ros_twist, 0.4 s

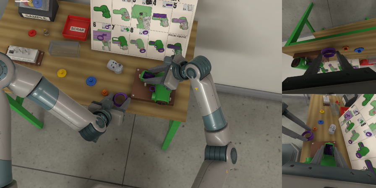R 695 -81 79, 12 63 -77, 98 -19 0, 41. L 585 22 48, 69 -16 -71, 14 99 -10, 63. Base. Camera 210 -124 1150, 35 6 -94, 18 -98 1

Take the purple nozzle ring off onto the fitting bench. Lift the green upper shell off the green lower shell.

right_twist: {linear: {x: 0.000, y: 0.001, z: 0.000}, angular: {x: 0.00, y: 0.00, z: 0.00}}
right_gripper: {position: 0.031}
left_twist: {linear: {x: 0.004, y: 0.006, z: -0.045}, angular: {x: 0.07, y: -0.01, z: -0.09}}
left_gripper: {position: 0.053}
cmd_vel: {linear: {x: 0.000, y: 0.000}, angular: {z: 0.000}}
